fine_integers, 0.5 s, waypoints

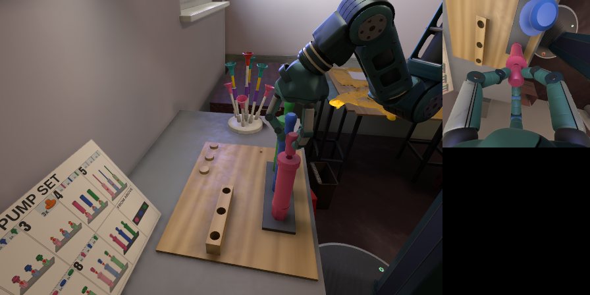R 323 237 273, 0 2 -100, -99 -16 0, 24, tips 0 -20 151, 17 10 151, -19 11 151. Base. Camera 218 687 549, 45 -69 -56, -85 -53 -2
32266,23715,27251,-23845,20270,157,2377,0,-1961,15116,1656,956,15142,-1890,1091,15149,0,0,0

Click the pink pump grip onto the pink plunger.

32729,23757,31664,-23418,19905,19,4736,0,-3530,15169,3121,1751,15212,-3164,1792,15227,8,0,0
